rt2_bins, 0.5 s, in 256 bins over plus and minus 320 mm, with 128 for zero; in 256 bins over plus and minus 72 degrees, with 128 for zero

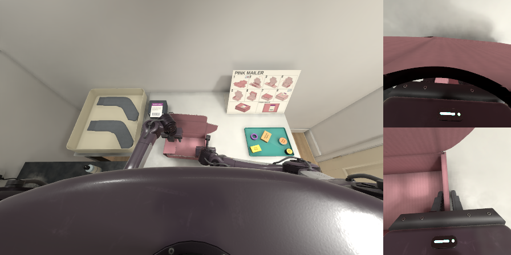R 393 -87 21, 50 -8 -86, -8 -100 4, 20. L 420 97 95, -1 -8 -100, -8 -99 8, 46. Base. Head 0 63. Camera 115 0 856, 45 0 -89, 0 -100 0

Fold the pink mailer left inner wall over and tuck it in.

0 128 128 128 128 128 128 209 128 131 128 129 128 128 230 128 128 128 128 128
